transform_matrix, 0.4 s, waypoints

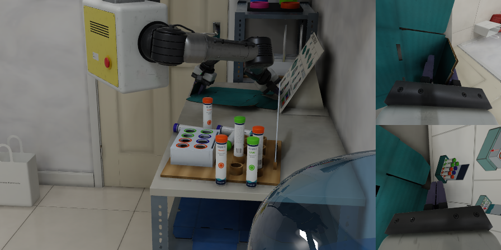R 723 42 909, 76 8 -65, 63 -36 69, 0. L 493 309 883, -21 33 -92, -47 79 39, 21. Base. Camera -741 -1607 1528, 49 80 -34, 85 -52 0
right matrix: 0.184 0.626 0.758 0.723 0.929 -0.364 0.075 0.042 0.323 0.690 -0.648 0.909; gripper: 0.000
left matrix: -0.855 -0.474 -0.210 0.493 -0.518 0.791 0.326 0.309 0.011 0.388 -0.922 0.883; gripper: 0.021
base: 0.000 0.000 0.000

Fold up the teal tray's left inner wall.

right matrix: 0.183 0.625 0.759 0.729 0.928 -0.364 0.076 0.039 0.323 0.691 -0.646 0.908; gripper: 0.005
left matrix: -0.815 -0.465 -0.347 0.521 -0.560 0.785 0.265 0.322 0.149 0.411 -0.900 0.885; gripper: 0.022
